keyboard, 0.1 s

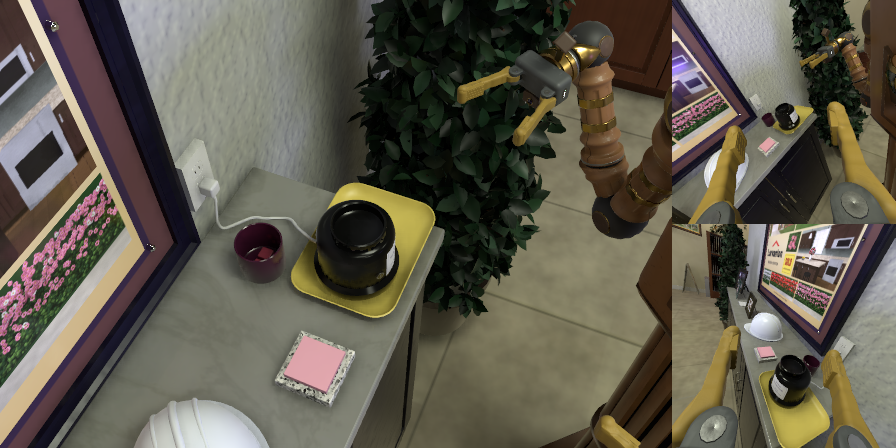R 198 744 753, -79 8 -61, -61 0 79, 100. L 288 691 273, -41 11 90, 91 13 40, 100. Camera 1080, -4 80 60, 100 4 0

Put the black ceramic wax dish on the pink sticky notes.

-
